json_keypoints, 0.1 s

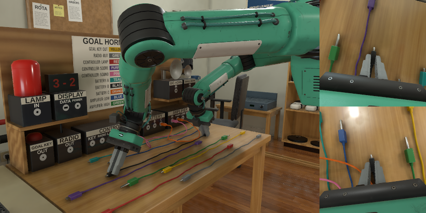R 534 -46 16, -1 -50 -86, -100 2 1, 11. L 541 482 15, -1 52 -86, 100 2 0, 11. Base. Camera -57 955 359, 64 -74 -19, -76 -65 0
{"right": {"points": [535.3, 14.1, 119.4, 549.0, -46.3, 15.5, 518.2, -45.8, 15.7]}, "left": {"points": [542.1, 420.5, 118.2, 556.2, 482.7, 15.4, 525.3, 482.3, 15.5]}, "base": [0.0, 0.0, 0.000]}

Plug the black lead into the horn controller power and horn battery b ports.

{"right": {"points": [534.8, 16.3, 131.2, 544.4, -43.4, 27.1, 524.4, -43.4, 27.1]}, "left": {"points": [540.9, 417.0, 131.0, 549.8, 478.3, 27.8, 529.8, 478.3, 28.0]}}
